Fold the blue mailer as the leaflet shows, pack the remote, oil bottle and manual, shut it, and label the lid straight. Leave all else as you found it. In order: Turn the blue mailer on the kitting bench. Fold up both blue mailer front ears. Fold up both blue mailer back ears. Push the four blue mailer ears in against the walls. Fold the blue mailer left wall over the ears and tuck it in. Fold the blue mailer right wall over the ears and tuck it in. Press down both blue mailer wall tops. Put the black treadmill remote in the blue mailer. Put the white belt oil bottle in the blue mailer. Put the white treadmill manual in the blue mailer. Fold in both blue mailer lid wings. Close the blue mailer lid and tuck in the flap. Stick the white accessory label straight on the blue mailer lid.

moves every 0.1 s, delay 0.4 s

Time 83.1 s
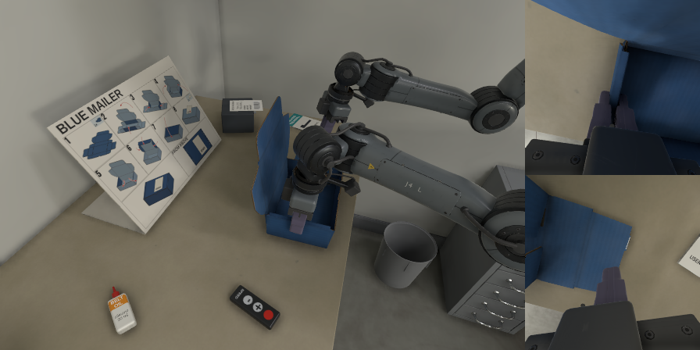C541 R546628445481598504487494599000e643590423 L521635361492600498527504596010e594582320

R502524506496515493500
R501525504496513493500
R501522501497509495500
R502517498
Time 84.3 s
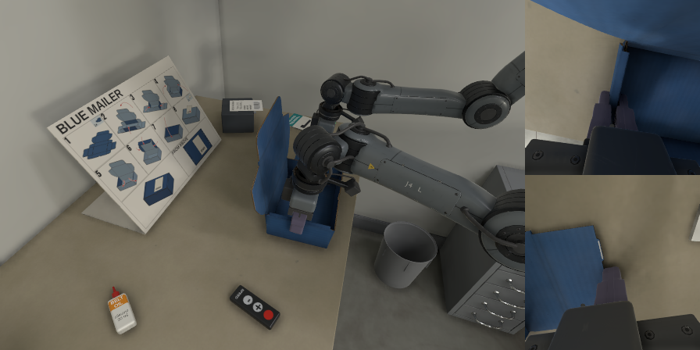C541 R547643449493600502528500596000e637587423 L521635361492600498527504596010e594583320

R498485490
R497486488
R497487486
R496489485
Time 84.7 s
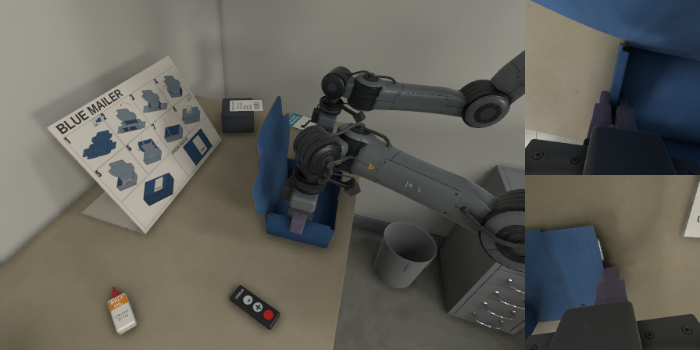C541 R546637447493600503528499596000e637587424 L521635361492600498527504596010e594583320

R498494490
hold
R500501498
hold
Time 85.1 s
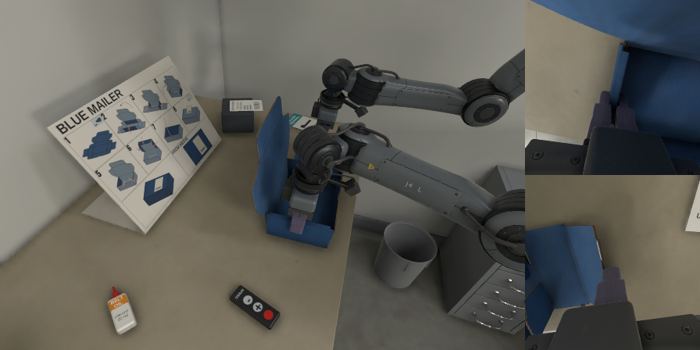C541 R545631442493600503528499596000e636586425 L521635361492600498527504596010e594583320

R500501498499500500540
R500501498499500500540
R500501498500500501540
R500502499500500501540
R501502499500500500540
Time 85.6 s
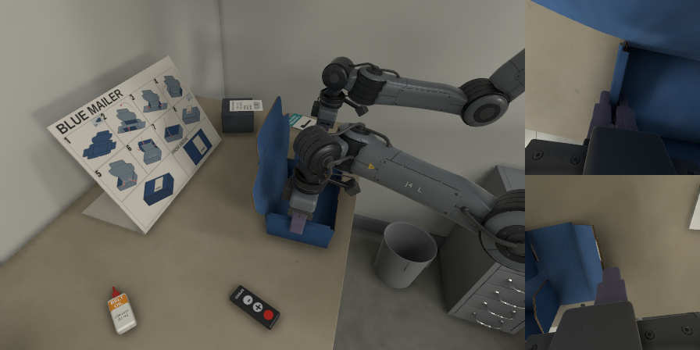C541 R545631442494600502528500596000e636586424 L521635361492600498527504596010e594583320

R501501499500500500531
hold
hold
hold
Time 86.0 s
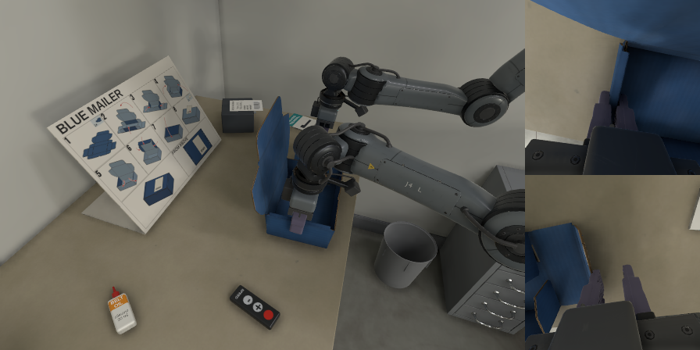C541 R545631442493600502528500596042e636586424 L521635361492600498527504596010e594583320

hold
hold
Re503502497
hold
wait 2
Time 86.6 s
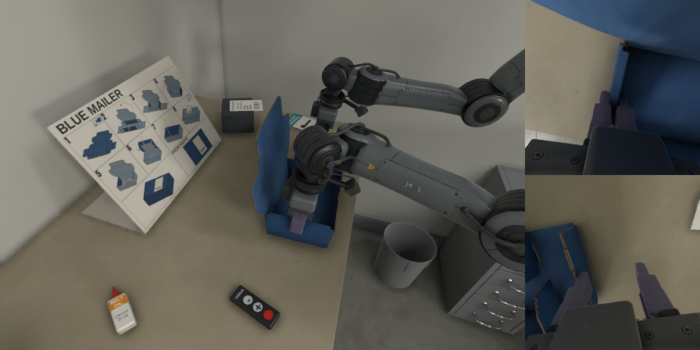C541 R544631442493600502528500596058e636586424 L521635361492600498527504596010e594583320

hold
Re497499497
hold
Re493497498
hold
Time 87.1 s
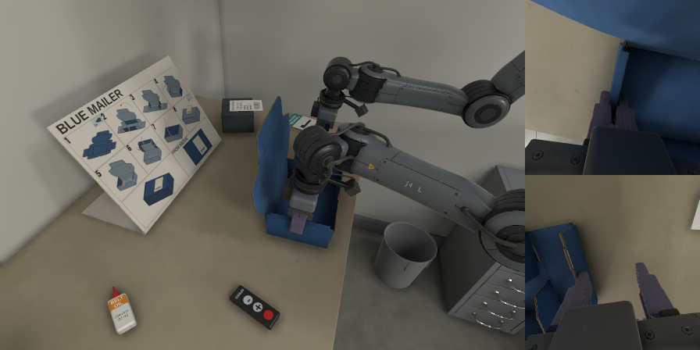C541 R545631442493600502528500596058e637587424 L521635361492600498527504596010e594582320

Re492496500
Re490494502
Re490493503
Re491493503
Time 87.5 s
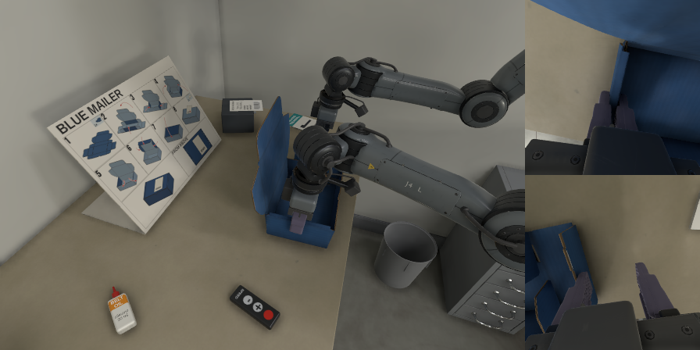C541 R545631442493600503528500596058e635586423 L521635361492600498527504596010e594583320

R501500499498500500500e490493501
R500498495491499501500e488493491
R498496490485499502500
R498497487482499503500
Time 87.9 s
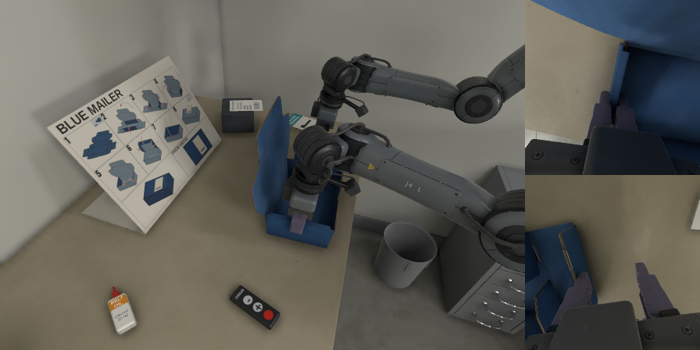C541 R545631442493600502528500596058e631583424 L521635361492600498527504596010e594583320

R498497487481499504500
R497498486482499504500
R497498485483499504500
R497498484484499505500
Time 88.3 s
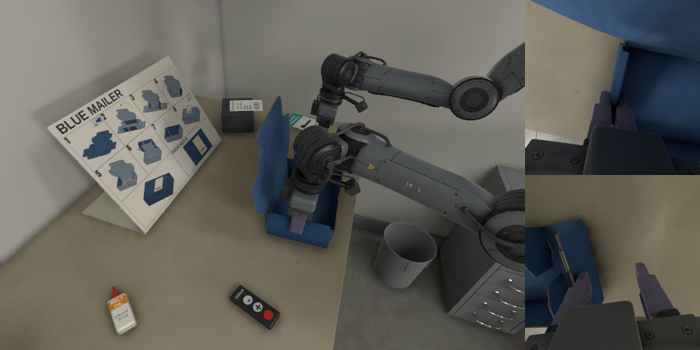C541 R544630438490598483527519594058e625580418 L521635361492600498527504596010e594583320

R497499483485500505500e487488496
R497500483486500504500e487488503
R496499484488499503500e491491504
R496499483492499502500e495495502
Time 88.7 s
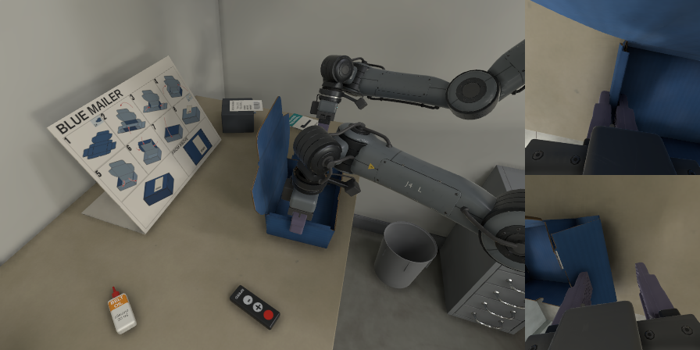C541 R542628432484589457523545586058e620575412 L521635361492600498527504596010e594583320

R496500483e499499500
R496500484501500500500e501502499
R496501484503500499500e504504499
R496502484505501498500e506506497
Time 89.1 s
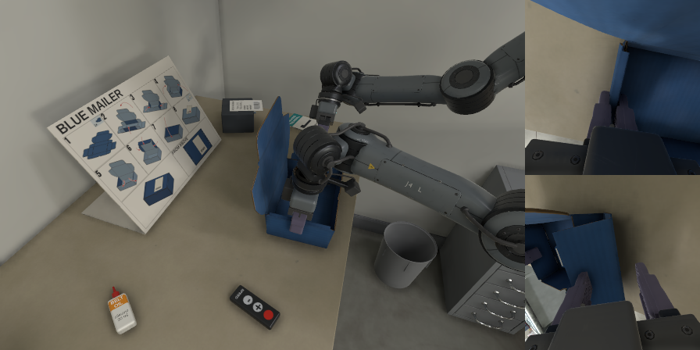C541 R540628424480579442520561577058e615571413 L521635361492600498527504596010e594582320

R497503484508501497500e509508497
R497504485513500496500
R497505486514500496500
R499504491509501498500
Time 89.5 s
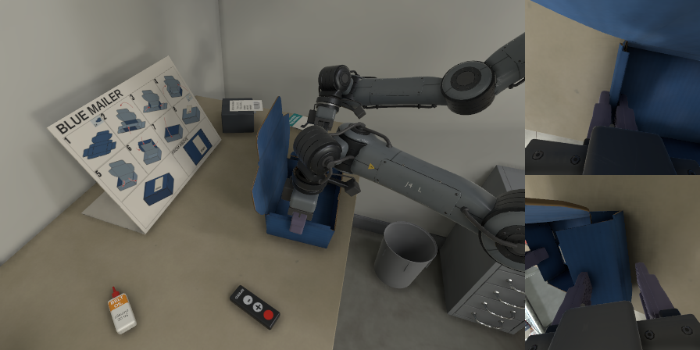C541 R537628417481582445521558579058e617573412 L521634361492600498527504596010e594583320

hold
hold
hold
R502501500500499499476
